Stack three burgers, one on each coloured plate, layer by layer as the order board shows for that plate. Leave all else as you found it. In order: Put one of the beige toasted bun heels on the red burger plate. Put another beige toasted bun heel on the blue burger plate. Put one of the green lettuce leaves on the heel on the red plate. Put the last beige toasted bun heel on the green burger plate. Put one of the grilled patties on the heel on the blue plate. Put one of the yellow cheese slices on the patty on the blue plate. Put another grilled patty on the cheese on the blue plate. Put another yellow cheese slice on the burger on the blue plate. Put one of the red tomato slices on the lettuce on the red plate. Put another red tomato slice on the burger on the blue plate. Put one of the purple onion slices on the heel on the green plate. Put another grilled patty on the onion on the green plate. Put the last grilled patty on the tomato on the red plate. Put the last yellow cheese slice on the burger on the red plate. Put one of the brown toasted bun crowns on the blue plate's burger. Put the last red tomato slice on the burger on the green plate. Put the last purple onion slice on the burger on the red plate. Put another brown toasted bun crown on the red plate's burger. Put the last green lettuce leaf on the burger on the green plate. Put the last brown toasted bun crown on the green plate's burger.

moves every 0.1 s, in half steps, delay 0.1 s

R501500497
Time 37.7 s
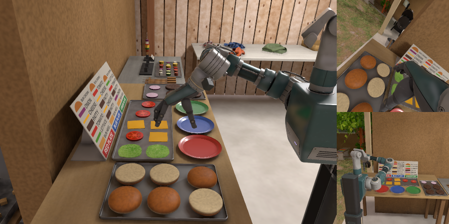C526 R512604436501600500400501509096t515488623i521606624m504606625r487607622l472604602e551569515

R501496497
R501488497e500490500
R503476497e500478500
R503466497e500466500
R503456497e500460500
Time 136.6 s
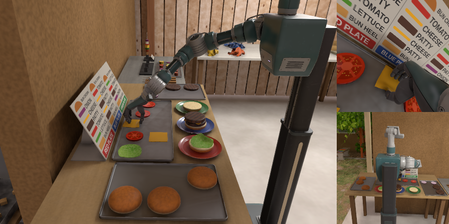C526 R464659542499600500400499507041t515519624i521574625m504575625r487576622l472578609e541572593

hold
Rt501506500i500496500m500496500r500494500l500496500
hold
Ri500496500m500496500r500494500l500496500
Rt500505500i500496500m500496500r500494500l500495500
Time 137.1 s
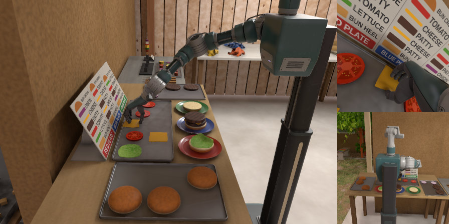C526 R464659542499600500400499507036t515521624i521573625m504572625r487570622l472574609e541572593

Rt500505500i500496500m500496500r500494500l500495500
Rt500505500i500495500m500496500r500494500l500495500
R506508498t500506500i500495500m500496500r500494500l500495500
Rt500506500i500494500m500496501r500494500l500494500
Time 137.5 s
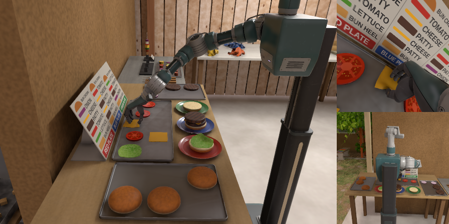C526 R464659542499600500400499507029t515525625i521571626m504567625r487563622l472568609e541572593

Rt500506500i500494500m500496501r500494499l500494500
Rt500506500i500498500m500495500r500494499l501494500
Rt500506499i500499499m500494499r500494500l501494500
Rt500507499m500494499l500494500
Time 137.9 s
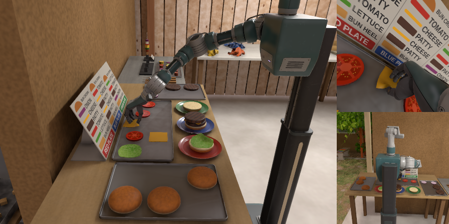C526 R463659542498600500400498508021t515530625i521569626m504564626r487555621l472561609e541572593

Rt500507499m500499499r500495500l500494500
Rr500494500l500494500
Rt500507500l500494500
Rl500495500
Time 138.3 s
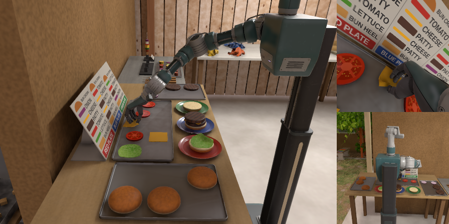C526 R464659542499600500400499507017t515534625i521569625m504563625r487549622l472553610e541572593

Rt500507499i500499500
Rt501509499
Rt501509499i500501500m500501500
Rt501508499
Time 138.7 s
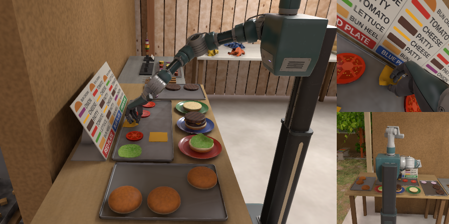C526 R464659542499600500400499507011t514539626i521569625m504563625r487547622l472549610e541572593

Rt501506499i500499500r500506500l500504500
Rt501508497i500496500m500498500r500513500l500513500
Rt502512495i500494499m500497499
Rt502513495i500493498m500497499
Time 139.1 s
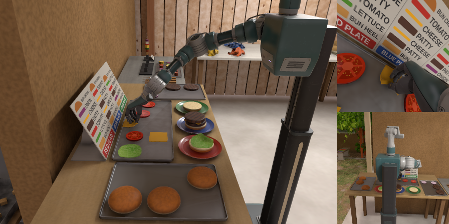C526 R464659542499600500400499507005t515544624i521567625m504562625r487558622l472559610e541572593

hold
hold
Rt501507497
Rm500498500
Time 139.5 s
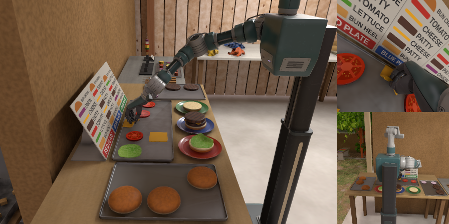C526 R464659542498600500400498507001t516548623i521566625m504561624r487560622l472562610e541572593

hold
hold
hold
hold
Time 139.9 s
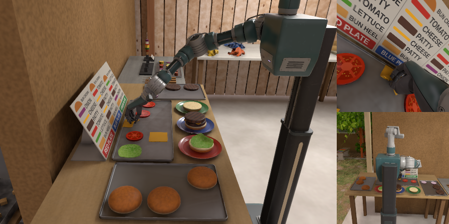C526 R464659542498600500400498507000t516548622i521566624m504561625r487560622l472562610e541572593

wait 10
R506498500e498494501
R506490500e497488503
R504474499e499482509
R501460497e497476509
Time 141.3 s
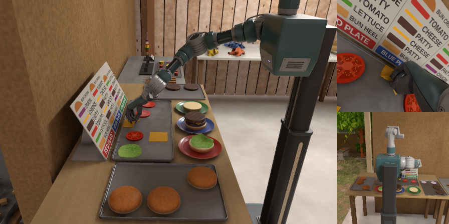C526 R464657543499600500400499507000t516548622i521565624m504561625r487560622l472562610e541570594

R501450497
R502446499
R504452499
R501460497
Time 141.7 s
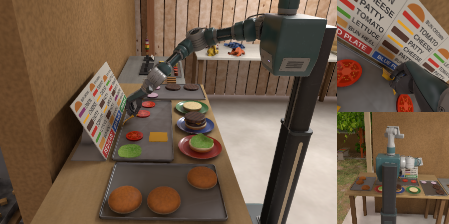C526 R464647543499600501400499507000t516549622i521564624m504561625r487560622l472562610e541565598

R503478497
hold
hold
hold
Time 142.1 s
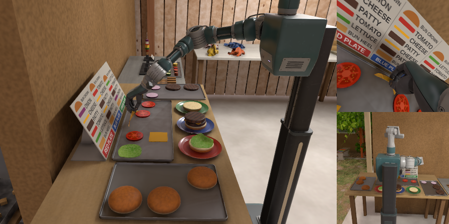C526 R464644542499600500400499507000t516549622i521564624m504561625r487560622l472562610e541563598

hold
hold
R506498498500502500500
R525494498500508500500t500504499i500498500
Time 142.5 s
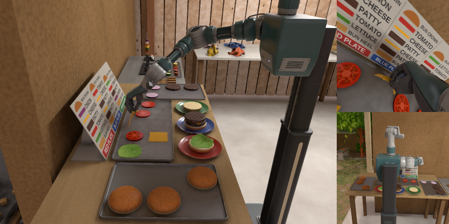C526 R464644542499600500400499508000t516549622i521564624m504561625r487560622l472562610e541563598

R550488499500514500500t500503499i500499500m500499499
R578484500500520500500e513492529
R594480499500522500500t500502499m500499500e517490534
R603476501500524500500e519496532
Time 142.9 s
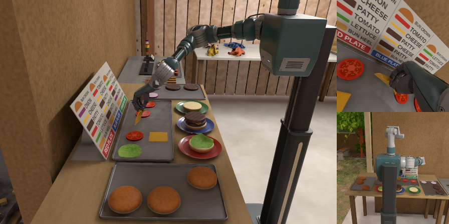C526 R478641543499600500402499520000t515549622i521565625m504561625r487560622l472562610e544562604

R605476500499526498500e517498526
R607478500499526498500t500502500i499499500e515502522
R607480500499524498500e514504519
R609480499501524497500e511504515
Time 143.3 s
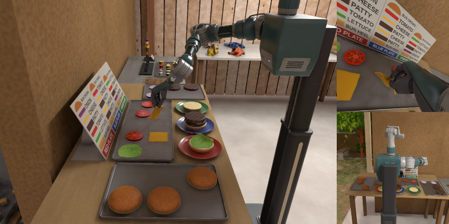C526 R503636544499600500408499540000t515549623i521565625m504561625r487560622l472562610e547562610

R609478499501522497500r500499500
R609478499501516497500l500499500
R607484500e512512511
R606500491500504500500e507522502
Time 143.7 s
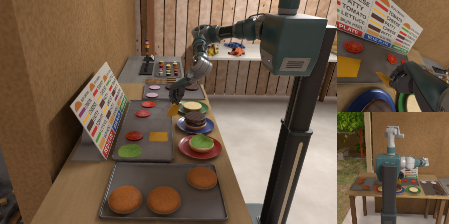C526 R525632544499600500412500548000t515549623i520565625m504561625r487559622l472561610e549564612

R601518482e500534485
R586540473501500497500e495546470
R568552468e495552464
R548548472e499546469
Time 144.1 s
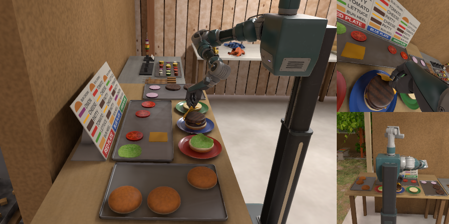C526 R540639540500600500413500549000t515549623i520565625m504561625r487559622l472561610e549573607

R532534481e500530479
R516518491
R507506496
hold
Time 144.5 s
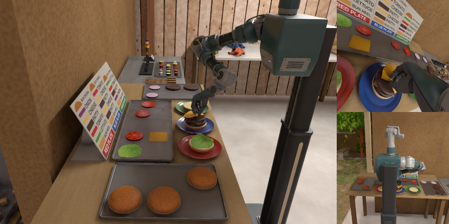C526 R544644538500600500413500549000t515549623i520565625m504561625r487559622l472561610e549578603

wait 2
R501496497t500500499i500499500m500500499r500501500l500501500
R501494497t500488502i500505500m500507500r500509500l500509501
R502490499t500471502i501513500m500516500r500517500l498518501
R502484499t500468501i501516500m500516500r500520500l500516500
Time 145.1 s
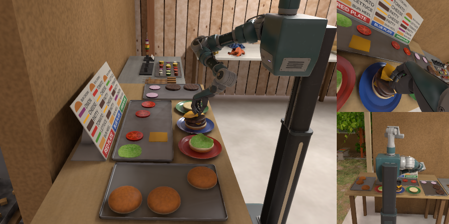C526 R544643538500600500413500549009t515542624i521568625m504566625r487565622l472567610e549577604

R501472497t500475499m500513500l501513499
R501464497t500487499i500505500r500507499l502508498
R501458497l501505499
R502460499
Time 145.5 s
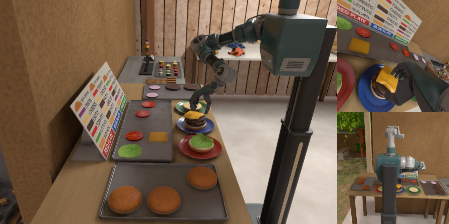C526 R544637538500600500413500549054t515513624i521582625m504581625r487582622l473584609e548575604

R503474497
hold
hold
R502500499
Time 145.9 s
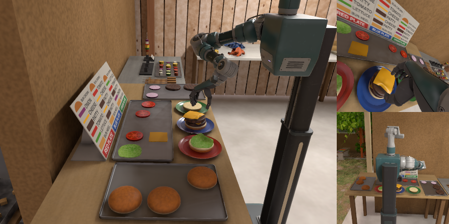C526 R544633538500600500413500549055t515511624i521582625m504582625r487582621l473585609e547574604

hold
Rt500497501i499504501m500496498r500499500
Rt500490501i498512501m501482489r501485495l501492500
Rt500483500i496518500m501468472r502464477l504471494
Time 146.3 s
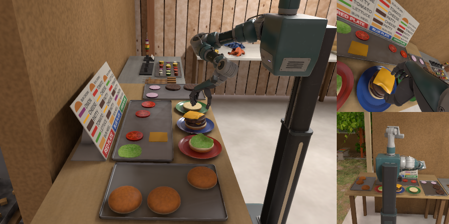C526 R544633538500600500413500549057t515509625i521585626m504579624r487581621l473585609e548574604

Rt500481498i495518498m502469459r502462458l506458475
Rt500486498i498511498m500484466r499476457l505465455
Ri498505498r500493472l502485461
Ri498501499m501499491r500500487l500499478
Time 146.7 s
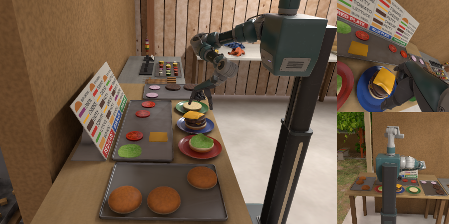C526 R544633538500600500413500549071t515488623i517605624m505545580r489540575l479538573e548574604

Rr501500495l500501493
Ri499500500r501500498l501501497
Rr501500499
R489502493500498500500t500506502i500492502e496488499
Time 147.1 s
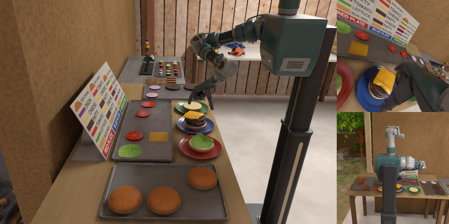C526 R544633538500600500413500549072t515487623i515606624m506544574r490540567l479539560e548574604

R465506484500496500500t500512503i500486503m500500499r500501498l500500499e491484497
R435510474500494500500t500501500i500495501m500499500r500501500e487482493
R413512469500492500500t500502500e486482488
R401514464500490500500t500506501i500495501m500500499r500500499e484482482
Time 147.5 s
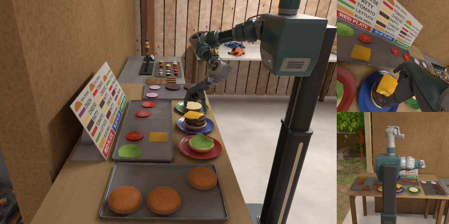C526 R532635534501600501411500545061t515493624i515597626m506543574r490541566l478539559e545571602

R397516461500490500500t500502500i500501500m500501500r500499500l500500501e482486476
R396516462499490503500e481486473
R396516462499490503500m500500501r500500501
R396516464500488500500
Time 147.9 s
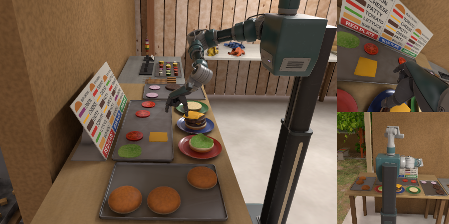C526 R507639525501600500407501537060t515495624i515598626m506544574r490540566l478539560e541568596

R398516463500488500500
R397516461499488503500e480498452
R397518461499490503500e481498445
R398518463501490502500e483502438
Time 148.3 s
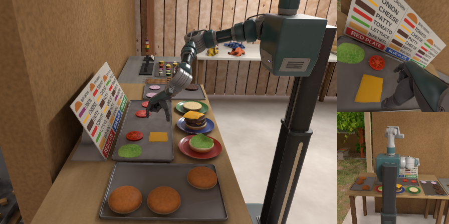C526 R488642518501600500405501531060t515495624i515598626m506544574r490540566l478539560e537568585

R398516463500490500500e485506431
R412514467498490501500
R433510473499492503500
R459506484501494502500
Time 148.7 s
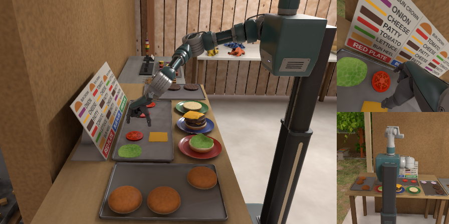C526 R468646511501600500403501524060t515495624i515598626m506544574r490540566l478539560e535569573

hold
hold
hold
hold
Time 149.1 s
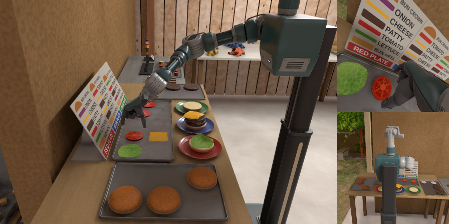C526 R467646511501600500403501523060t515495624i515598626m506544574r490540566l478539560e535570571

R501520497
R503540495
R503554495
R503552497
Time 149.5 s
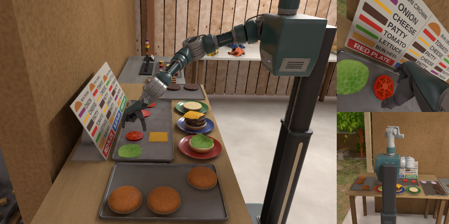C526 R467653510501600500403501523060t515495624i515598626m506544574r490540566l478539560e536574569

R504544499
R504530499e503512484
R501514497
hold
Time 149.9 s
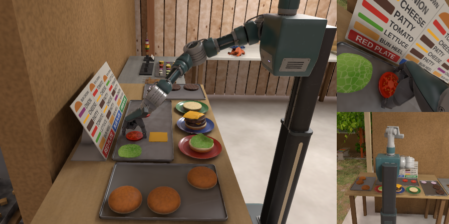C526 R467660510501600500403501523060t515495624i515598626m506544574r490540566l478539560e537577566

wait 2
Rt500506500i500495500
R504502499t500509499i500490496
R504504499t500512493i500489493
Rt500513486i500489489
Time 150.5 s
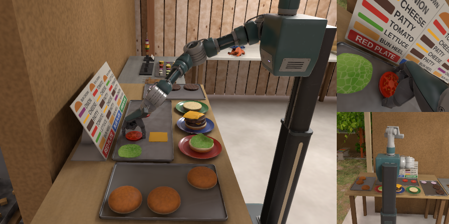C526 R467660510501600500403501523049t515502623i515590622m506544574r490540566l478539560e537577566

R502506499t500508492
R501506497t500503501i501492498r500500499l501500499
R501508497t500508499i502487495m500500497r500500497l501500498
R503508497t500513497i502484495l501500497
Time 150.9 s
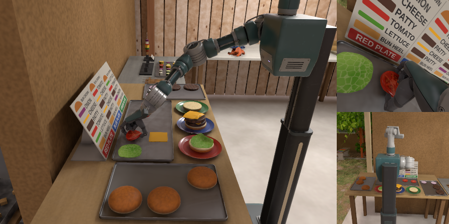C526 R467661510501600500403501523042t515507617i515585615m506544574r490540565l479539559e537578565

R504512499t501514496m500500497r500500497
R502514499m500500497r500500497l501500497
Rm500500497r500500497
Rt501508499m500500497r500500497l500500498
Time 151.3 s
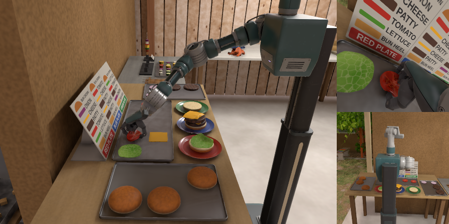C526 R467662510501600500403501523034t514512613i515579611m506544569r490540561l479540556e537578564

Ri501493498m500500497r500500497l500500498
R503506501t501507500i501494498m500500497l500500498
R503496501t501506500i501496498m500500497r500501498l500501498
R503484501t501505500i500497499m500500497
